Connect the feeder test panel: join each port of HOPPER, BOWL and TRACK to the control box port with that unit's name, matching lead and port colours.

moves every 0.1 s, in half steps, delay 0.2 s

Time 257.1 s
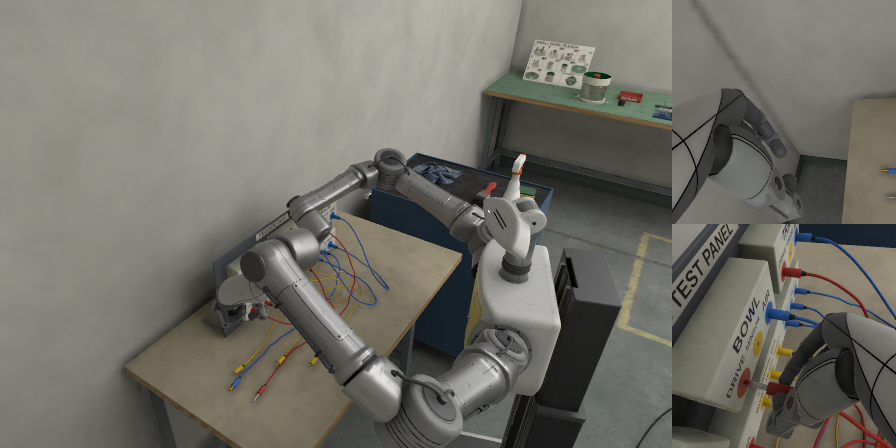C533 R467745573440580508555534576002t517537622i519562624m507549568r489547560e541680605 L452679436499598518600500505010t517468622i518430624m507453580r489457571e530663366

R500498504t500510496i502491495m500500501r500499501
R496498506t500516494i503485492
R492498508t500517493i503484491
R488498512t500517493m500500499
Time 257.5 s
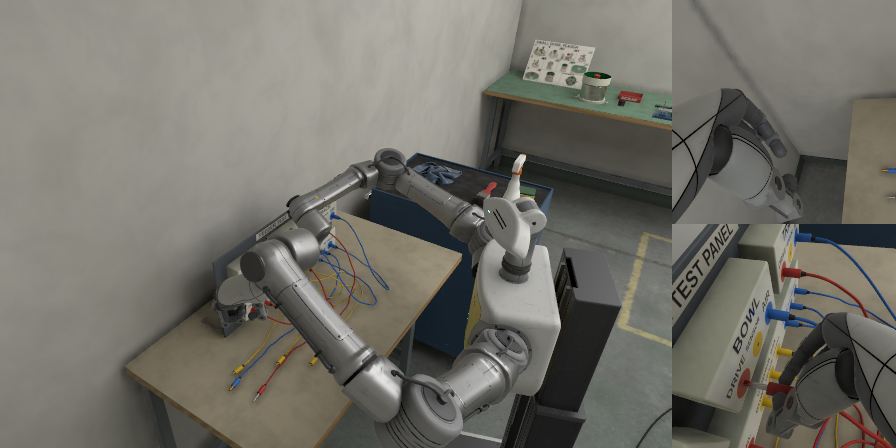C533 R466744574440580508555534576002t518537622i519562624m507549568r489547560e542680606 L452679436499598518600500505010t517468622i518430624m507453580r489457571e530663366

R484500514t501518493i502482490r500500499
R482502515t501522491i502479488
R481504517t502525488i504476485
R481504517t502529486i506474483
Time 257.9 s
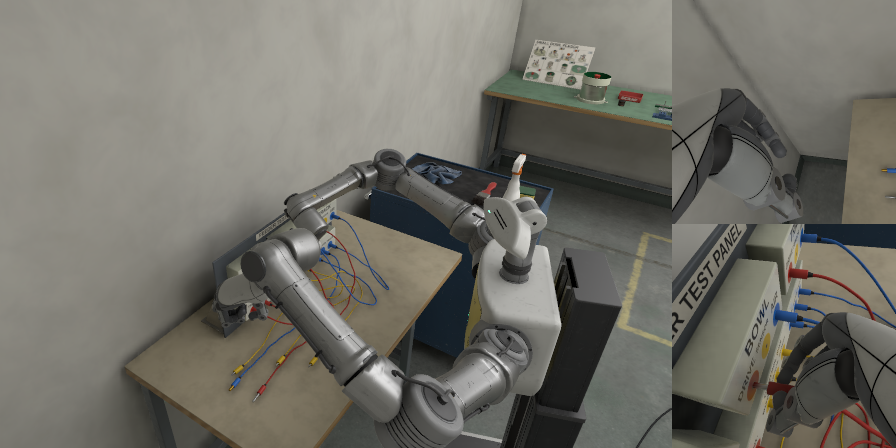C533 R464744575440580508555534576000t518539621i521561623m507549568r489546561e541681605 L453679436499598518600500505010t517468622i518430624m507453580r489457571e530663366

R479502519t503532483i507472480
R482502515t503535481i507469477
R488502512t503535480i507470477
Rt504535481
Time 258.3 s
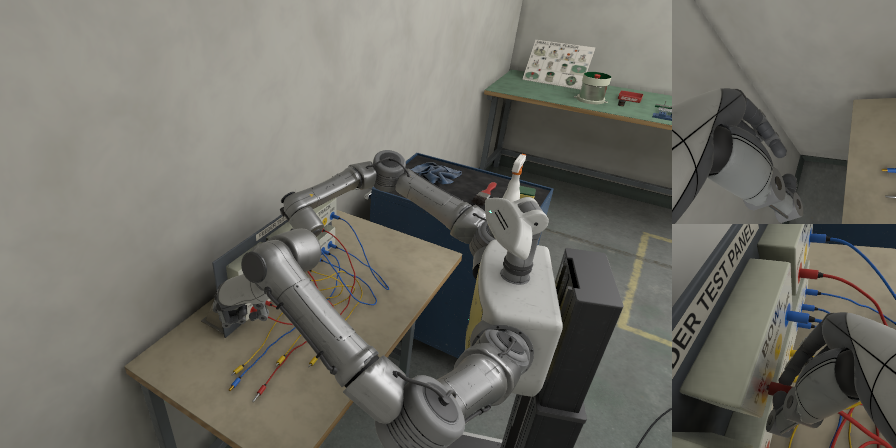C533 R460745577440580508555534576000t518538621i519561622m507548568r489546560e540682604 L453679435499598518600500505010t517468622i518430624m507453580r489457571e530663367

R492500510t504534481
R494500510t504534481
R496500508t504534481
Rt504534481
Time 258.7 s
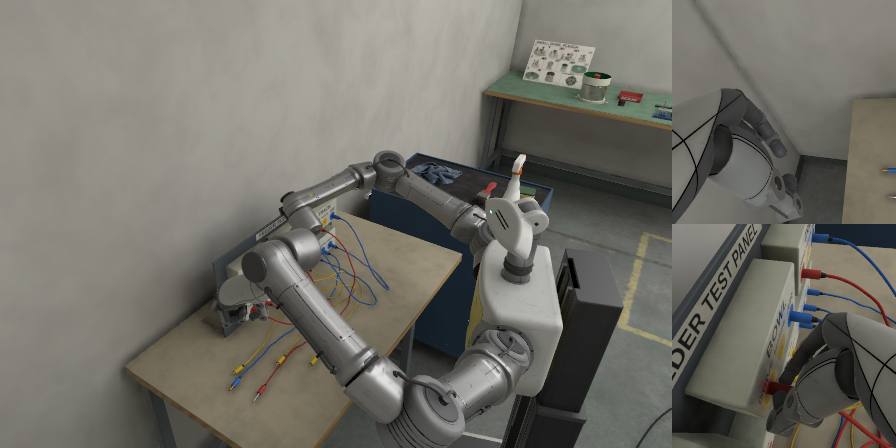C533 R460745577440580508555534576000t518539621i519561622m507548568r489546560e540682604 L453679435499598518600500505010t517468622i518430624m507453580r489457571e530663367

Rt504534481
Rt504534481
Rt504534481
R498498508t502519492i504482490
R502498506t500499500i500499500
R504496502i500501500
